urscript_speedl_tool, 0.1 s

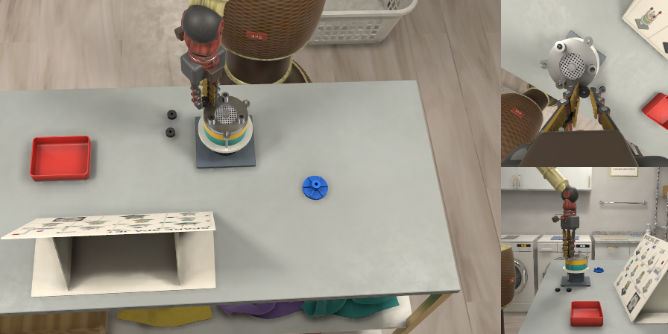R -41 1353 874, 0 100 0, -76 0 -65, 22. Base. Camera 1522, 5 89 46, 100 -5 0

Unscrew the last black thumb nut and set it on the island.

speedl(in_tool([0.000, 0.000, 0.000, 0.00, 0.00, -2.19]), a=5)
rq_move(231)
set_base([0.000, 0.000, 0.00])
